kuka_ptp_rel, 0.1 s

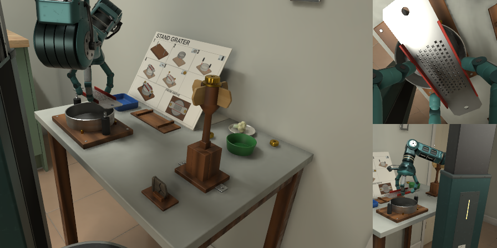R joints -69 -17 122 38 -93 111, 95 224 121, 1 -1 -100, 81 -58 1, 70, tips 0 -40 152, 45 26 152, -33 19 152. Torso joints 798. Base. Camera 94 -631 411, 32 85 -42, 94 -32 7

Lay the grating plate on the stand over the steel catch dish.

PTP_REL {A1 -1.57, A2 -0.23, A3 0.16, A4 -0.41, A5 0.98, A6 1.16}
GRIP(55.4)
